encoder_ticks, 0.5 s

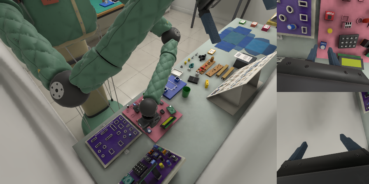R joints 67 -4 -49 93 -4 -116 -41, 863 149 1493, 78 -27 -57, -58 4 -81, 110. L joints 40 31 -73 96 47 -83 60, 665 78 838, 0 0 -100, 2 100 0, 35. Torso joints 945. Camera 982 -190 1649, -53 37 -76, 62 78 -6
2811,1999,1494,3109,2003,723,1583,110,2507,2404,1220,3142,2585,1102,2729,35,945

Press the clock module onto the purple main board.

2810,1999,1494,3109,2003,724,1584,110,2504,2398,1209,3120,2581,1123,2731,35,946
